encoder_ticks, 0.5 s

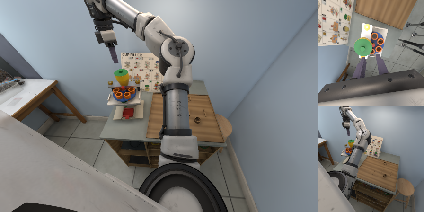R joints -15 118 -83 60 -68 109 119, 623 442 1171, 0 0 -100, -62 -78 0, 30. Torso joints 609. Base. Camera 242 32 1399, 61 28 -74, 41 -91 0
1876,3394,1100,2730,1277,3289,3401,30,609,0,0,2048

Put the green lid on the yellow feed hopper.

1891,3401,1112,2758,1290,3291,3420,30,609,0,0,2048
